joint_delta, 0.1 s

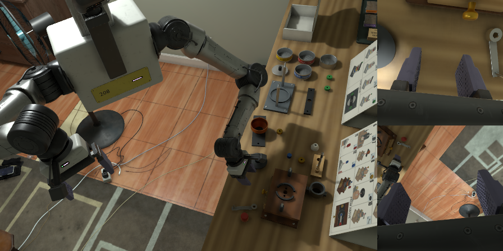R joints 110 40 -78 97 -75 98 60, 521 -168 587, 18 19 -96, 4 -98 -18, 94. L joints 20 45 -51 111 17 -88 -89, 440 294 61, 35 28 -90, 63 -77 0, 50. Torso joints 431. Camera 980 -41 1202, -60 17 -78, 42 90 -14

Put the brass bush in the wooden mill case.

L464521462558374492540500
